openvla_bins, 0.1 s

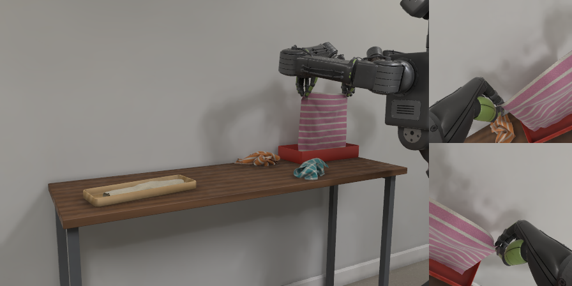R 636 -231 1916, -7 95 30, -45 -30 84, 0, tips 15 46 121, 21 56 125, 5 52 123, -13 52 122, -28 53 109. L 415 -220 1797, -6 95 30, 46 30 -83, 0, tips 8 -41 124, 18 -46 124, 5 -53 128, -13 -47 122, -28 -49 110. Base. Camera 376, 0 -99 -16

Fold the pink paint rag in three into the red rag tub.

128 129 129 128 128 128 0 128 128 128 128 128 128 128 128 128 128 128 128 128 128 128 128 129 128 128 128 128 0 128 128 128 128 128 128 128 128 128 128 128 128 128 128 128 128 128 128
